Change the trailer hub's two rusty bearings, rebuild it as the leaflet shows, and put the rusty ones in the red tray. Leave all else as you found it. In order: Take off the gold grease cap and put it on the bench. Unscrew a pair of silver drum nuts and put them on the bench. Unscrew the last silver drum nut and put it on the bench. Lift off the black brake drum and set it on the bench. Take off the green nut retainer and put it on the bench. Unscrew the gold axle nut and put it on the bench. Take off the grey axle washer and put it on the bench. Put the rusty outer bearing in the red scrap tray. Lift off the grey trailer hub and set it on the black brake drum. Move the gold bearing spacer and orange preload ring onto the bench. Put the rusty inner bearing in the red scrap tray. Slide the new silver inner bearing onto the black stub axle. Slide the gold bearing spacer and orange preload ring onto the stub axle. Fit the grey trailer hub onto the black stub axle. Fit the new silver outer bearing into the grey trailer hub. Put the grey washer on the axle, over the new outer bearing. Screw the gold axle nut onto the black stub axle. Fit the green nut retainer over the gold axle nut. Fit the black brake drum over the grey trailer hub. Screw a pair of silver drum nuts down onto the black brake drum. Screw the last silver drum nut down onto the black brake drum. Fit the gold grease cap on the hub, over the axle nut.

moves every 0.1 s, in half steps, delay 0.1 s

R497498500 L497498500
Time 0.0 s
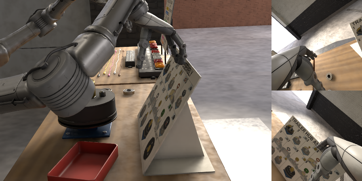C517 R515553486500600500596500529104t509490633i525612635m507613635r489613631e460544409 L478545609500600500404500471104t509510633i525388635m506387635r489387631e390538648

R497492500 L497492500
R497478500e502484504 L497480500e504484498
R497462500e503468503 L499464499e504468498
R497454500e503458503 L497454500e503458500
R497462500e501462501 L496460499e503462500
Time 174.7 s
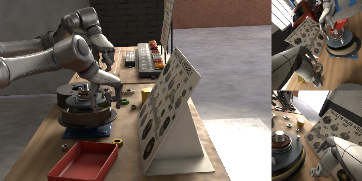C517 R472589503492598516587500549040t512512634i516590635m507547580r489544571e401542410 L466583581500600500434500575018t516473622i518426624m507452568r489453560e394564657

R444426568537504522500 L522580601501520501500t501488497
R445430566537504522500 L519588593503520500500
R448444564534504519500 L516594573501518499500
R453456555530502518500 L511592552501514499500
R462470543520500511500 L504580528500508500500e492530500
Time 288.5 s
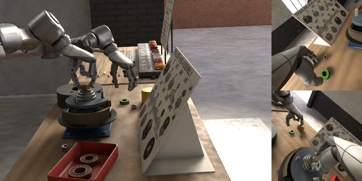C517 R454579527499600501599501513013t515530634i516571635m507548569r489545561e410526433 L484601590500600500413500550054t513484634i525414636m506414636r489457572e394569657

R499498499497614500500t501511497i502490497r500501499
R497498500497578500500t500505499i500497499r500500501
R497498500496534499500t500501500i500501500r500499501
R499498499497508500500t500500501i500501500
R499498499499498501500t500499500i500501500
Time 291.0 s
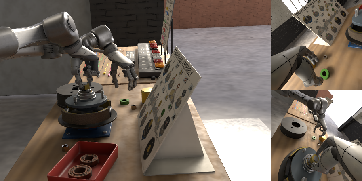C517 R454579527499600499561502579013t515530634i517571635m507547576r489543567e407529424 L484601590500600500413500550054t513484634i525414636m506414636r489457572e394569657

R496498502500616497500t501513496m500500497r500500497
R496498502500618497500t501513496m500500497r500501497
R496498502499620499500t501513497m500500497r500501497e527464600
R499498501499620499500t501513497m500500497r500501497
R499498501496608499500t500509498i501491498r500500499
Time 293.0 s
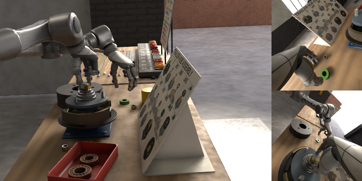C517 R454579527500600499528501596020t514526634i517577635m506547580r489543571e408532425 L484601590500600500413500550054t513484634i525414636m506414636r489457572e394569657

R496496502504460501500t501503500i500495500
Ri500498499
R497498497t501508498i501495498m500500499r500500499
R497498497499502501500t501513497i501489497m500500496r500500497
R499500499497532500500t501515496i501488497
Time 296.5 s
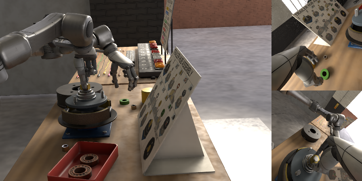C517 R454579528500600500503500600015t515528634i516572635m507547580r489543571e411538428 L484601590500600500413500550054t513484634i525414636m506414636r489457572e394569657

R497498497500604500500t501511497i502489497m500500497r500500497
R497498497501606499500t501513497i501487497m500500497r500500497
R496498499501610499500t501514497i501486496m500500497r500500497
R494498500500616497500t501513497m500500497r500500497
R497498500500620497500t501513497m500500497r500501497
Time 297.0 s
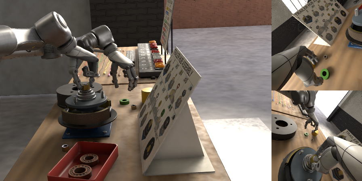C517 R454579527499600500583501556013t515530634i516571635m507548574r489543566e407526426 L484601590500600500413500550054t513484634i525414636m506414636r489457572e394569657

R497498500499618499500t501513497m500500497r500501497e526464594
R497498500499618499500t501513496m500500497r500501497
R499498501499618499500t501512497i502487497r500501498
R497498500497588497500t501506499i501494499m500500499r500501500e515478592
R497498500496542499500t500501500i500501500m500500502r500499502
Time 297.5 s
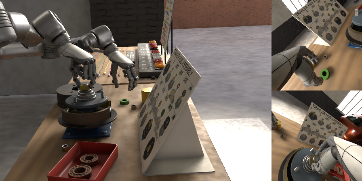C517 R454579527500600502591501458014t515529634i516570635m507548570r489545561e413519447 L484601590500600500413500550054t513484634i525414636m506414636r489457572e394569657

R497498500497512500500t500499500r500499502
Ri500501500
R499498499500468500500i500501500
R497498500500422500500t500499500i500502500
R498498496500392500500t499495500i500506500m500500501r500500501e485534400
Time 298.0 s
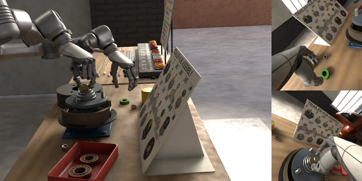C517 R454579528500600500593500462017t515527634i516573636m507548572r489544563e413517452 L484601590500600500413500550054t513484634i525414636m506414636r489457572e394569657

R497498494500382500500m500499503r500500504
R496498496503380500500m500500506r500499506
R497498497503380500500m499500506r500500506e477538417
R500498497503384500500m499500505r500500504
R500496497503388500500
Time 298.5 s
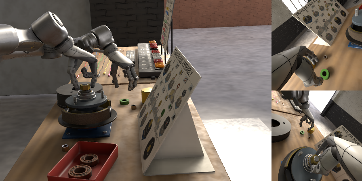C517 R454579528500600498580501560024t514522634i516579636m507547578r489543570e408525428 L484601590500600500413500550054t513484634i525414636m506414636r489457572e394569657

R500496497504392501500t501505500i500495500r500500501e508546488
R500496500504392501500t501507500i500494500e527572512
R497498500504406501500t501505500i500494500
R497498500504446501500t501504500i500494500
R496496499501480501500t500501499i500497499
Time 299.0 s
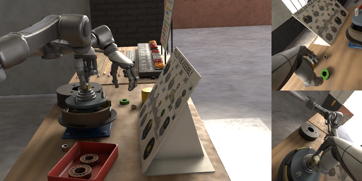C517 R454579528500600500505500600016t515528634i517574636m506547580r489544571e411537427 L484601590500600500413500550054t513484634i525414636m506414636r489457572e394569657

Rt501507499i501492498m500500499r500500499
Rt501512497i502488496m500500497r500500497
R499498499500518500500t501519495i502481494
R500498497500558500500t502526491i503474491m500500497r500500497
R500498497499592499500t502527491m500500497r500500497
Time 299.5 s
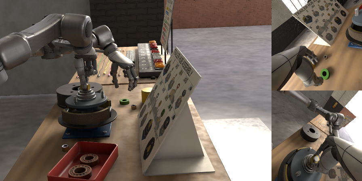C517 R454579528500600500506500600013t515529634i517571635m506547577r489544569e411538427 L484601590500600500413500550054t513484634i525414636m506414636r489457572e394569657

R497498497500606500500t503527491i505474491m500500497r500500497
R499498499501608499500t502526491m500500497r500500497
R499498499501612499500t502526491m500500497r500501497
R497500500500616497500t502527491i502474490m500500497r500501497
R496500502499618499500t502527491m500500497r500501497e526466580
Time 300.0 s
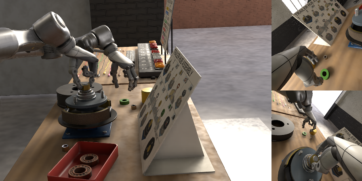C517 R454579527499600500587501550012t515530634i520570635m507547572r489544564e408528426 L484601590500600500413500550054t513484634i525414636m506414636r489457572e394569657

R496498502499618499500t503527491m500500497
R497498500499618499500t503527490m500501497r500501498
R497498500497610500500t503527490e521470611 L499498499
R497498500496572499500t503527490m500502499r500502499
R497498500496530499500t503527490
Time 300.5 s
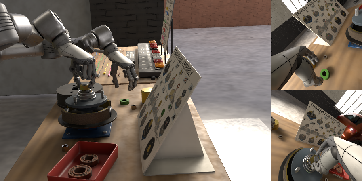C517 R454579527499600501589501455013t515530634i516570635m507548568r489546560e414520448 L484601590500600500413500550054t513484634i525414636m506414636r489457572e394569657

Rt503527490
Rt503527491
Rt503527491
R497498500500502500500t503527491
Rt503527490
Rt503527490
R497498500500508500500t503527491e500494511
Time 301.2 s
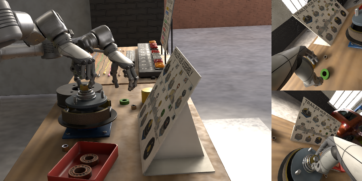C517 R454579527500600500587500450013t515530634i517570635m507549568r489547560e414519453 L484601590500600500413500550054t513484634i525414636m506414636r489457572e394569657

R497500500500546500500t503527491e487452557
R497498500500582500500t503527491e471418600
R499498501500568500500t503527491e474436586
R499498501500532500500t503527490
Rt503527491
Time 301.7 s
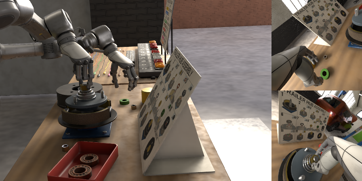C517 R454579528500600500562500421014t515530634i517571635m507549568r489547560e410507466 L484601590500600500413500550054t513484634i525414636m506414636r489457572e394569657

Rt502527491
Rt503528490
Rt503528490
R499498499500510500500t503528490e499496516
R499500499500548500500t503528490e480468564
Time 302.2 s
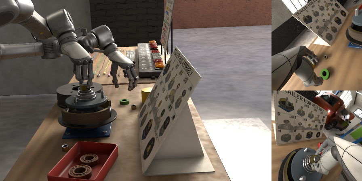C517 R454579528500600500560500420014t515529634i517571635m507549568r489547560e409506467 L484601590500600500413500550054t513484634i525414636m506414636r489457572e394569657

R497500500500584500500t503528490e465452610
R496498502500572500500t503529491i502475491e471468591
Rt503527491
Rt502523492i503474490
Rt502523492
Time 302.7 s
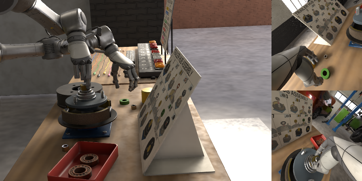C517 R455579528500600500522500402011t516533633i517570635m507549568r489547560e404498482 L485602590500600499413500550054t513484634i525414636m506414636r489457572e394569657

R486498498499502501500t502525491
R487498496t502525491
R494496497500500500500t502524491
Rt502524491
Rt502524491
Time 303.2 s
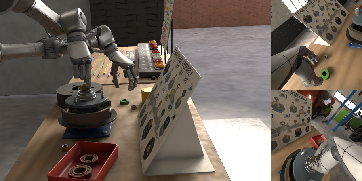C517 R455579528501600500521500402011t516532633i519569635m507549568r489547560e404498482 L484601590500600500413500550054t513484634i525414636m506414636r489457572e394569657

Rt502524491
R497498497500500500500t502524491
Rt502524492
Rt502524492
Rt502524491
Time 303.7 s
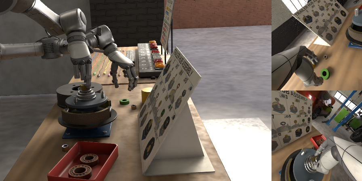C517 R456579528501600500522500402010t516532633i518569635m507549568r489547560e404499483 L484601590500600500413500550054t513484634i525414636m506414636r489457572e394569657

R497498497500500500500t502524491
Rt502524491
R497498497t502524491
Rt502524491
Rt502524491
R494498497t501513496i501486496 L499506499
R489498495500502503500t500501500i500499500 L499524499
R484498493t500499500i500501500 L497542500
L497550500500502500500
R487488496t500500499i499500500e496494504 L496550502t500497501i500503500m500503500
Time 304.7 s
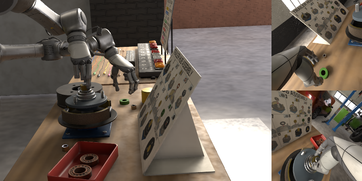C517 R455579528501600500521500402013t515531634i519570635m507549568r489547560e404499482 L484606590500600500413500550054t513484634i525414636m506414636r489457572e394571657

R490466496i499499500e483480515 L497544500t501494501i500507500m500507500
R494446494t500498499i500501499e473470513 L496534502t502490501i500510500m500510500
R497440492500494500500t499492500i500507499m500499505r500498505e476472499 L497516500t502489500i500511500m500511500
R499450477500480500500t498490501i499510500m500498508r500497507e484474471 Lt501495500i500506500m500505500
R497466453500458500500m500498508r500497507e487476432 Lt500498499i500502499m500501499
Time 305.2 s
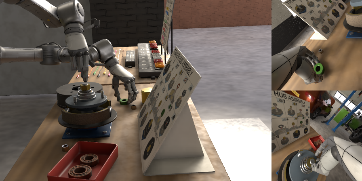C517 R454570527500600500522500403018t515527633i518574635m507549569r489546561e399492483 L484616591500600499414500551037t514476635i525423636m506423636r489457572e393577657

R497480434500440500500m500500506r500499506e485478397 Lt501491498i500504499m500503499r500500498
R495492421500430500500i499501500m500500505e490496369 Lt501485496i499506498m500505498r500500497
R496500417500426500500r500500503e489510352 Lt502483496i499507498m500506498r500500497
R495506410500424500500e479522342 Lt501485496i499508498r500500497
R493508405500422500500e466532338 Lt501485497m500508498r500500497
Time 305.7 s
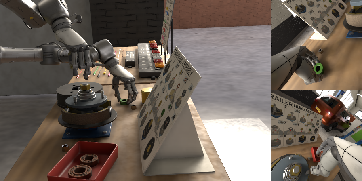C517 R454566511500600499568500426029t513519634i516582635m507547580r489544570e395488455 L484616591500600500414500551035t514475634i526424635m506424635r489457569e393577657

R493510400500422500500e453544334 Lt501485497i499509499r500500497
R493512394501422501500e441556336 Lt501485497r500500497
R496512391501424501500e429566345 Lt501485497r500499497
R496514391503424500500e420568361 Lt501484497i499508498m500507498r500499497
R496514394503424500500 L499498499t501484497r500499497
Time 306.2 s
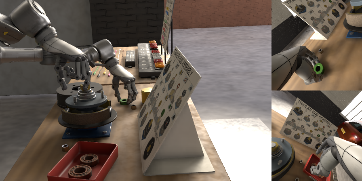C517 R452569486500600499599500487029t513519634i516582635m507547580r489544571e381499414 L484616591500600500414500551034t514475634i526425636m507425635r489456564e393577657

R496512400500428500500 Lt501484497
R496510408500438500500 Lt501484496r500499498
R498506421501454501500 Lt501484496
R498502438503472500500 Lt501484496r500498499
R498500462500486500500 Lt501485496
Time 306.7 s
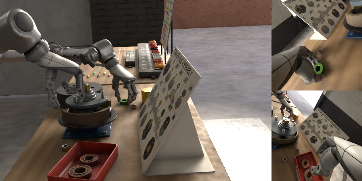C517 R452572462500600499590500543029t513519634i516582635m507547580r489544571e362512392 L484616590500600500414500551034t514475634i526425636m507425636r489455561e393577657

R498498482 Lt501485497
Lt501485497
Lt501484497
Lt501484496
Lt502484496
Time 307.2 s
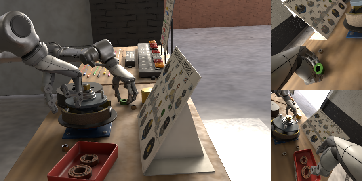C517 R452572457500600499587500549029t513519634i516582635m507547580r489544571e359514390 L484616590500600500414500551034t514475634i526425636m507425636r489453560e393577657

Lt502484496
R497498503 Lt501485497
Lt501485497
hold
Lt502484497
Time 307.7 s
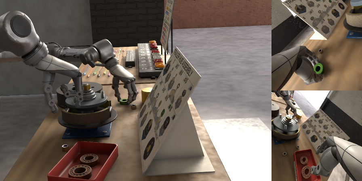C517 R452572457500600499587500549029t513519634i516582635m507547580r489544571e359514390 L484616590500600500414500551034t514475634i526425636m507425636r489453560e393577657

hold
hold
Rt499494501i500509500m500501504r500500501
Rt496476500i502529495m499512522r499499512
Rt494457492i505543488m498546540r497522540
Rt494454485i508545481m500576533r496569547
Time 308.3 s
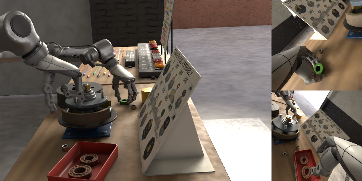C517 R452572457500600499587500549042t512512635i516592635m506549587r489543574e359514390 L484616590500600500414500551034t514475634i526425636m507425636r489453560e393577657

Rt496464481i505529485m501577512r498594525
Ri504518487m501549495r501573500
Rt498483488m501524491r503534489
Rm500511494r502514492
hold
